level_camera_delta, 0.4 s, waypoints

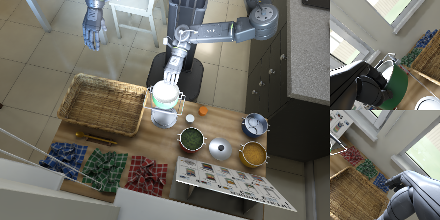R -219 672 611, 0 100 0, -22 0 -98, 81, tips 13 -10 103, 18 89 104, 3 90 105, -11 90 102, -24 88 86. L 49 821 518, -6 94 -33, 39 33 86, 0, tips 13 -34 104, 18 -46 105, 4 -43 105, -10 -45 102, -22 -49 92. Base. Camera 1069, 4 91 42, 100 -4 0

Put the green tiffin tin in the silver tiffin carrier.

R500500500500500500500 L501640501499500500500t497466480i498523487m500513491r501507497l500501500 B500500500
